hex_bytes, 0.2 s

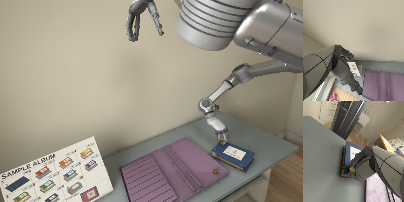R 309 627 724, 2 100 -3, 33 -4 -94, 14, tips 16 36 134, 26 66 135, 7 66 135, -11 46 60. L -13 -16 620, 0 100 0, 87 0 -49, 104, tips 9 10 133, 25 -112 135, 6 -113 135, -11 -113 131. Base. Camera 690, -7 38 92, 98 18 0

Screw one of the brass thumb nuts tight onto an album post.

8068018007FB7DCBB5FFF8008008008008008008008008008008008008058017FF800800800000800800800800800800800800800800800800800800800
